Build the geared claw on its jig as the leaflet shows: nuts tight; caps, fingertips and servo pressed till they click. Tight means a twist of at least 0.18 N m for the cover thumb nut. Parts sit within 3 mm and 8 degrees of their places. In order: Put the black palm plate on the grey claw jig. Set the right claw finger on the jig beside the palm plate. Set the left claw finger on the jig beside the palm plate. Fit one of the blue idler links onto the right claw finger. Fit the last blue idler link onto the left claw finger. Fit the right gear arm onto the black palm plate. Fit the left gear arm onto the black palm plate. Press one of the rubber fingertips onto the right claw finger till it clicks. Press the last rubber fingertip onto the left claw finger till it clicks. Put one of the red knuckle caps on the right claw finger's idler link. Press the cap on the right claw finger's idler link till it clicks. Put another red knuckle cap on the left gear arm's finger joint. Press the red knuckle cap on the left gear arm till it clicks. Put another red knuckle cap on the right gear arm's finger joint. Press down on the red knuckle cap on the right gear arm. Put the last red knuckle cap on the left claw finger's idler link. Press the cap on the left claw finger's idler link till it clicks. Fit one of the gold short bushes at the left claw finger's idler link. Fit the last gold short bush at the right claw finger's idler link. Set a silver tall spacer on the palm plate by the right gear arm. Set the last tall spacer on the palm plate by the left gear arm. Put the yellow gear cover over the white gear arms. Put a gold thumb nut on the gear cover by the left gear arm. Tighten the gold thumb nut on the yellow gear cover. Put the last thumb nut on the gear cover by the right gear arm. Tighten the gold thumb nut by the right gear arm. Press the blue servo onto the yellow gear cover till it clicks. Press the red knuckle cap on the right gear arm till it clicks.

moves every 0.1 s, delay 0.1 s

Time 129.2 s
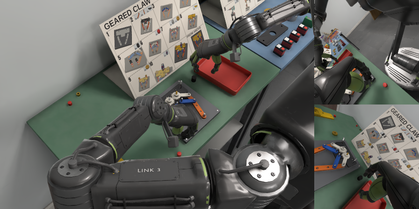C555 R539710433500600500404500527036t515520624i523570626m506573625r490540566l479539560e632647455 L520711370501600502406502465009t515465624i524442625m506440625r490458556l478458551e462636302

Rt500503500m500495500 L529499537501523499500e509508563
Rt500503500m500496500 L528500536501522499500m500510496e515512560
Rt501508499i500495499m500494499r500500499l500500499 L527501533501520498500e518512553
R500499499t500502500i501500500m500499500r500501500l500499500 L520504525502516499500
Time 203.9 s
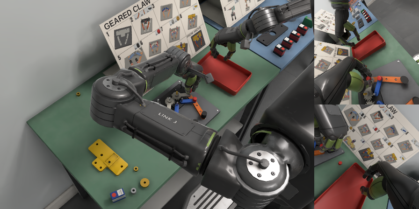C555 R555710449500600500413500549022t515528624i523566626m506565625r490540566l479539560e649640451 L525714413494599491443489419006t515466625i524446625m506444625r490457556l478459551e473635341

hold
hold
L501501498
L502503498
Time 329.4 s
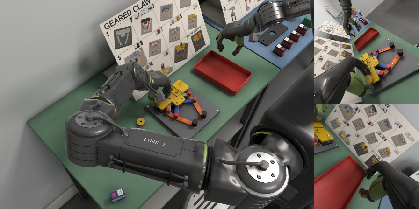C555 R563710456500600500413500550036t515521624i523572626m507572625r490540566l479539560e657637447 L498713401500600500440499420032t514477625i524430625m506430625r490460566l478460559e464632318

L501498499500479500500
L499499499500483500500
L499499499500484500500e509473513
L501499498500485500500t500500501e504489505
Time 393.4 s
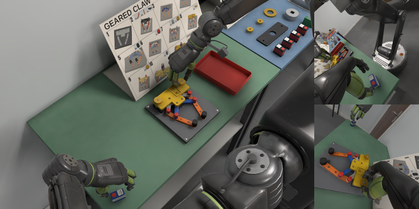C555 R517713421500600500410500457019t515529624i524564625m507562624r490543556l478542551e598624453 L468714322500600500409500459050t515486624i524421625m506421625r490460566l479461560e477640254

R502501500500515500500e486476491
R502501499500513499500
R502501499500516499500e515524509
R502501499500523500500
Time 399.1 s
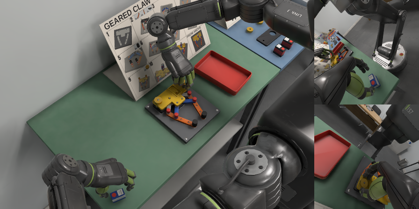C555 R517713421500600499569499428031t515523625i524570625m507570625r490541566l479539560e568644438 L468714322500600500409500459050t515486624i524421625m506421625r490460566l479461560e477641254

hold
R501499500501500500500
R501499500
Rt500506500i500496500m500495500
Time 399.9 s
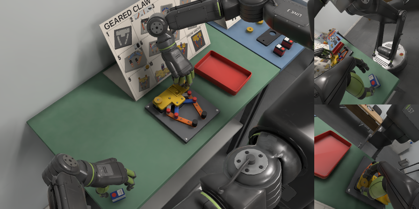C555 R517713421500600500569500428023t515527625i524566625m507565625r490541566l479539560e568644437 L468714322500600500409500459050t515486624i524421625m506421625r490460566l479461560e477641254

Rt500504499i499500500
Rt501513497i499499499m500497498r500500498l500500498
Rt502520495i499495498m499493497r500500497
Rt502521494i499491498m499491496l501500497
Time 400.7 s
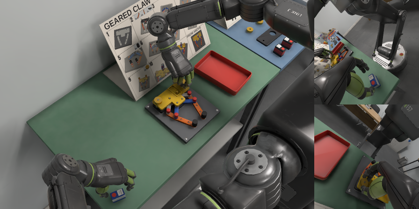C555 R517713421500600500560500420019t515530624i524565625m506563625r491541561l479540555e570644439 L468714322500600500409500459050t515486624i524421625m506421625r490460566l479461560e477641254

R502501499500540500500l500500498e528501519
R502501499500545500500r500500497l500500498
R502501499500548500500e541497522
R502501499500548501500r500501498l500501498
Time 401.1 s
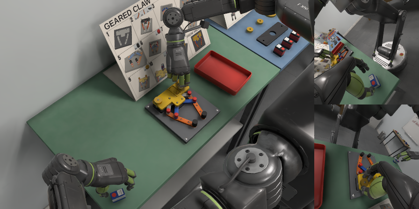C555 R517713421500600500498500400018t514530624i524565625m506563624r490540558l479540553e585644449 L468714322500600500409500459050t515486624i524421625m506421625r490460566l479461560e477640254

R501501499500548501500e539491516
R501501499500546500500
R501501499500543500500t504519494r500501499l500501499
R501501500500539501500e515475504 Le499500501
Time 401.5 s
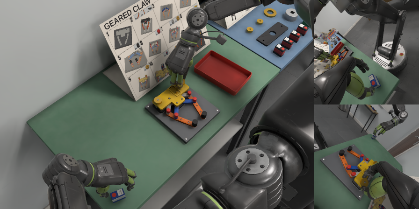C555 R517713421501600501435501424018t514530624i524565625m506563624r490541557l478541551e599638454 L468714322500600500409500459050t515486624i524421625m506421625r490460566l479461560e477641254

R501501500500533501500
R501502500500527501500m500493498r499501499e491463495
R501501500500522500500
R501501500500517500500e482466489
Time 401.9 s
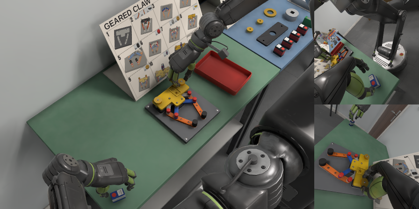C555 R517713421500600500409500458018t514530624i524565625m506563625r490542556l478542551e597622452 L468714322500600500409500459050t515486624i524421625m506421625r490460566l479461560e477640254

R501502500500514500500e489482493
R502501499500513500500
R501502498500515499500
R501502499501523499500
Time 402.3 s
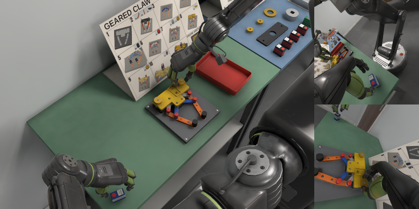C555 R517713421500600499403500476018t513530624i524564625m505563625r490543556l478542551e596619451 L468714322500600500409500459050t515486624i524421625m506421625r490460566l479461560e477640254

R501502500501530500500
R501501500501535501500
R501501500501539500500
R500502500501543500500t505519494i498491497r500501500
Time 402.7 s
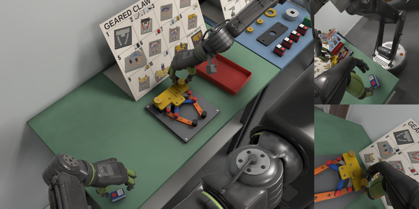C555 R518713421500600500402500522018t514530624i524565625m505563625r490543556l478542551e601633455 L468714322500600500409500459050t515486624i524421625m506421625r490460566l479461560e477640254

R500501500501545500500e470518491
R500501501501547500500
R500501501501548500500e462516484
R501501501501548499500e460509481
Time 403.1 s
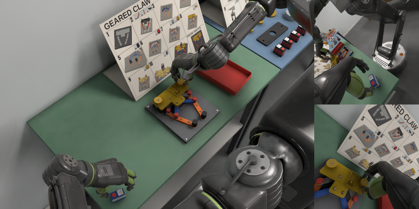C555 R518713421500600500439500579018t514530624i524564625m505562625r490543556l478542551e590642451 L468714322500600500409500459050t515486624i524421625m506421625r490460566l479461560e477641254

R501501501501548499500
R501501500501548499500e465509478
R501501501501546499500e469504479
R501501501501540499500e477503483
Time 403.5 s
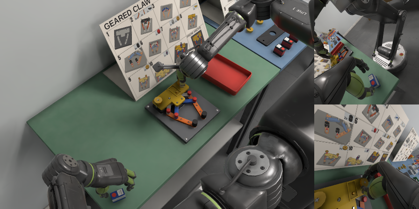C555 R518713421500600500514500599018t514530624i524564625m505562625r490543556l478542551e572646441 L468714322500600500409500459050t515486624i524421625m506421625r490460566l479461560e477640254

R502500501501531500500
R502500501501516500500e493502494
hold
hold
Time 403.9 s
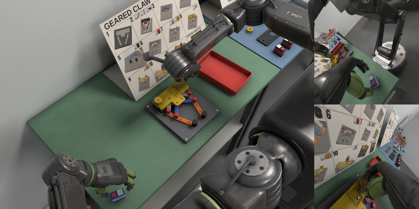C555 R518713421500600500541500591018t515530624i524564625m505562625r490543556l478542551e569647438 L468714322500600500409500459050t515486624i524421625m506421625r490460566l479461560e477640254

Rt503517495i498492498m500494498
R501499501500498500500t501508498i499496499m500497499
R501499501500488500500t500499500i500501500m500501500
R501499501500476500500t500497500i500502500m500503500
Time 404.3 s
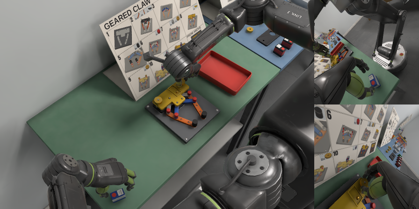C555 R518713421500600500538500593020t515529624i524565625m505563625r490543556l478542551e569647438 L468714322500600500409500459050t515486624i524421625m506421625r490460566l479461560e477640254

R501499500500466500500t500496500i500504500m500505500
R501499500500459500500t500497500i500504500e517482514
R502499500500457500500i500501500
R502498500500456500500t500498500i500501500m500502500r500499502l500499501
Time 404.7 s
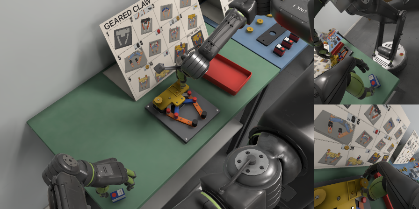C555 R518713421500600500484500599028t515525624i524569625m505567625r490543556l478542551e574642443 L468714322500600500409500459050t515486624i524421625m506421625r490460566l479461560e477641254

R501499500499456500500m501502500r500500504l501498505e531485517
R501499500499456500500m501502500r500499504l500498504
R501499500499456501500r500497504l501498504e533487513
R501499500499456501500r500498504l501498503
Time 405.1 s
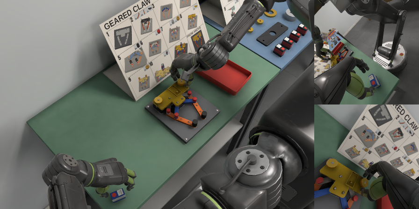C555 R518713421501600501426500567031t515523624i524570625m506570625r490542560l478540555e587635450 L468714322500600500409500459050t515486624i524421625m506421625r490460566l479461560e477640254

R501499501499459501500r500499505l501499503e525484507
R501499501499462500500r500501503
R501499501499465500500r500500502l500500501e510485501
R501499500499468500500r500500501l500500501e505490500
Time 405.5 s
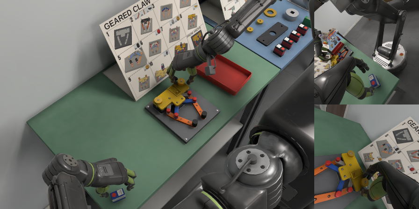C555 R518713421501600501400501505031t515523624i524570625m506570625r490541565l479538558e599627454 L468714322500600500409500459050t515486624i524421625m506421625r490460566l479461560e477640254

R500498501499475501500e501491499
R500498501499481501500r500500501l500501501
R502500500500484500500e486478492
R500498501501485500500e489485494
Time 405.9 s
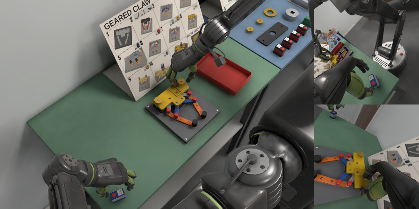C555 R518713421500600500404500473031t515523624i524570625m506570625r490540566l478539559e596620452 L468714322500600500409500459050t515486624i524421625m506421625r490460566l479461560e477640254

R500499501500485500500
R501499500500486501500
R502500499499486501500e515533509
R502499499500483500500
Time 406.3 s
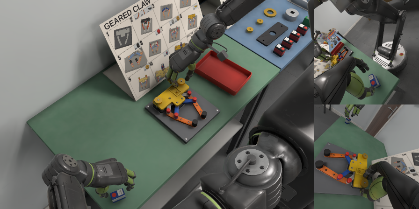C555 R517713421500600500412500453031t515523624i524570625m506570625r490540566l478539560e599626454 L468714322500600500409500459050t515486624i524421625m506421625r490460566l479461560e477640254

R502499500500476500500
R501499499500469500500
R501500499499464500500
R500499499499459500500e475519492
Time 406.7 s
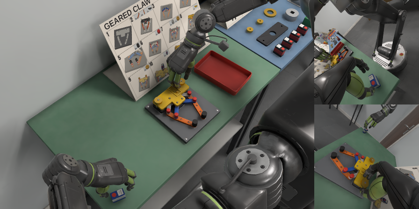C555 R517713421500600500435500424031t515523624i524570625m506570625r490540566l478539560e600637454 L468714322500600500409500459050t515486624i524421625m506421625r490460566l479461560e477640254

R501499500500457501500
R501499500500456501500
R502500499500455500500e461506483
R501499500500455500500
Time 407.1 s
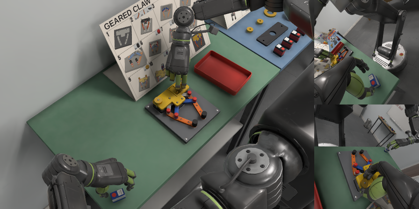C555 R517713421499600499503499400031t515523624i524570625m506570625r490540566l478539560e584645448 L468714322500600500409500459050t515486624i524421625m506421625r490460566l479461560e477640254

R501498500501456500500
R502498500501457500500e463498477
R502499501501462500500
R501499501501471500500
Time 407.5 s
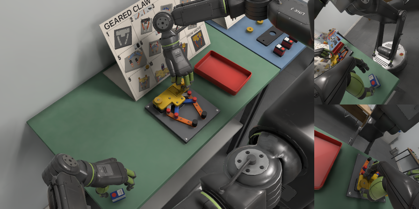C555 R517713421500600499557499418031t515523624i524570625m506570625r490540566l478539560e572645441 L468714322500600500409500459050t515486624i524421625m506421625r490460566l479461560e477640254

R501500501501485500500
R502499501501495500500
R502499501
hold
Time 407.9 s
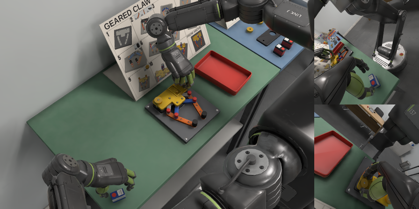C555 R517713421500600499572500431031t515523624i524570625m506570625r490540566l478539560e567645437 L468714322500600500409500459050t515486624i524421625m506421625r490460566l479461560e477640254

Rt500505500i500496500m500496500
hold
Rt500505500m500496500
Rt500499500i500496500m500496500
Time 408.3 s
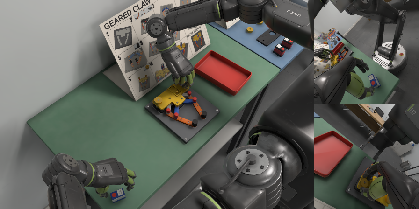C555 R517713421500600500572500431025t515527624i524566625m506566625r490540566l478539560e567645437 L468714322500600500409500459050t515486624i524421625m506421625r490460566l479461560e477640254

Rm500496500
Ri500496500m500496500
Ri500502500m500495500
Rt501506499i499499500m500499499
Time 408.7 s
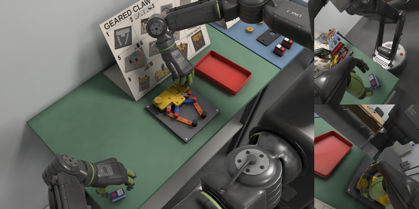C555 R517713421500600500572500431023t515525625i524564625m506562626r490540566l478539560e567645437 L468714322500600500409500459050t515486624i524421625m506421625r490460566l479461560e477640254

Rt501514497i499495499m500496498r500500497l501500498
Rt502519495i499491498m499493496
Rt501514496i499494498m499493497r500500497l501501497
Ri499493498m500492497r500500497
R501499500500503500500t502513497r500500497l501500498
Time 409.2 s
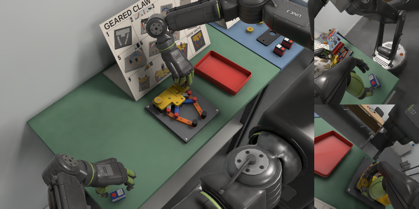C555 R517713421500600500572500431020t514528624i524563625m506562625r490540563l479540557e567645437 L468714322500600500409500459050t515486624i524421625m506421625r490460566l479461560e477640254

R501500500500514500500r500500497l500500498
R502500500500526500500r500500497l500500498e514500512
R502501500500536500500
R502501500500542500500t502516496i499492498r500501497l500501498
